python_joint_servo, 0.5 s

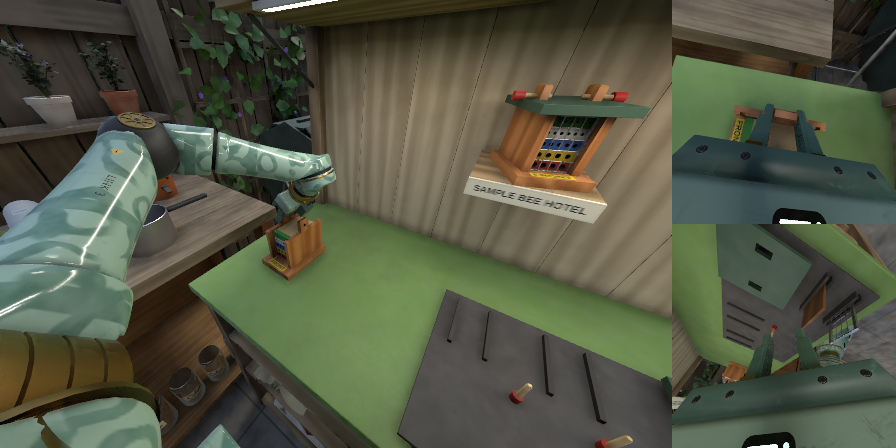R joints 115 78 -98 87 -96 111 -155, 462 -424 1039, 1 47 -88, -76 -57 -31, 31. L joints 126 51 -131 92 -143 112 88, 534 476 993, 4 63 -78, 100 -7 0, 30. Torso joints 285. Base. Head 34 34. Camera 161 49 1338, 68 46 -57, 56 -83 0
right.servo_j([2.011, 1.353, -1.715, 1.523, -1.672, 1.942, -2.708])
right.gripper.move(0.031)
left.servo_j([2.206, 0.890, -2.286, 1.614, -2.500, 1.951, 1.533])
left.gripper.move(0.030)
torso.move(0.285)
base.move(0.000, 0.000, 0.000)
head.move(0.589, 0.602)

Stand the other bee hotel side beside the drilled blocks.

left.servo_j([2.205, 0.890, -2.289, 1.620, -2.504, 1.953, 1.539])
left.gripper.move(0.042)
